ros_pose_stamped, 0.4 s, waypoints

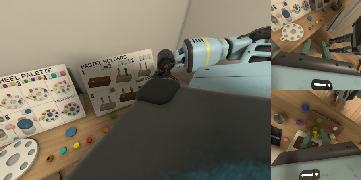R 247 -462 110, -1 0 -100, -21 98 0, 31. L 412 296 249, 7 -77 -63, -99 -10 2, 34. Base. Head -54 46. Camera 120 -66 548, 41 -57 -72, -81 -58 0
right_pose: {position: {x: 0.2471, y: -0.4618, z: 0.1095}, orientation: {x: 0.105, y: -0.994, z: 0.000, w: 0.006}}
right_gripper: {position: 0.0308}
left_pose: {position: {x: 0.4120, y: 0.2962, z: 0.2487}, orientation: {x: 0.675, y: -0.602, z: 0.311, w: 0.293}}
left_gripper: {position: 0.0336}
base: {forward: 0.0000, left: 0.0000, turn_left: 0.000}
head: {pan: -0.950, tilt: 0.800}

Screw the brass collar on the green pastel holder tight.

right_pose: {position: {x: 0.2472, y: -0.4614, z: 0.1096}, orientation: {x: 0.498, y: -0.867, z: 0.003, w: 0.005}}
left_pose: {position: {x: 0.4120, y: 0.2960, z: 0.2484}, orientation: {x: 0.675, y: -0.602, z: 0.311, w: 0.293}}
base: {forward: -0.0001, left: -0.0001, turn_left: 0.000}
